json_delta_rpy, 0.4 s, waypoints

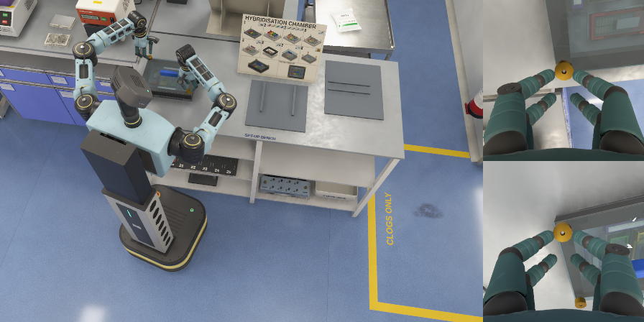R 495 9 89, 0 0 -100, -6 100 0, 22, tips 19 -20 131, 19 19 131, -19 18 131, -19 -17 131. L 588 313 90, 0 0 -100, -99 -14 0, 21, tips 18 19 131, 19 -19 131, -19 -18 131, -19 18 131. Base. Camera -601 -697 1660, 45 17 -88, 40 -92 3

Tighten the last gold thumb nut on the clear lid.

{"right": {"position": {"x": -9.0, "y": 15.7, "z": 2.0}, "rotation": {"roll": 0.2, "pitch": -0.3, "yaw": 54.7}, "thumb": {"thumb_x": 0.7, "thumb_y": 1.1, "thumb_z": 0.0}, "index": {"index_x": 0.0, "index_y": -0.3, "index_z": -0.3}, "middle": {"middle_x": 0.0, "middle_y": 0.3, "middle_z": 0.4}, "ring": {"ring_x": 0.0, "ring_y": -0.9, "ring_z": 0.2}}, "left": {"position": {"x": -14.9, "y": -10.8, "z": 2.0}, "rotation": {"roll": 0.1, "pitch": 0.0, "yaw": 54.6}, "grip": 0.20, "thumb": {"thumb_x": 0.5, "thumb_y": -0.5, "thumb_z": 0.5}, "index": {"index_x": 0.0, "index_y": -0.1, "index_z": -0.3}, "middle": {"middle_x": 0.0, "middle_y": -0.9, "middle_z": 0.2}, "ring": {"ring_x": 0.0, "ring_y": 0.9, "ring_z": 0.2}}, "base": {"forward": -0.1, "left": 0.1, "turn_left": 0.0}}
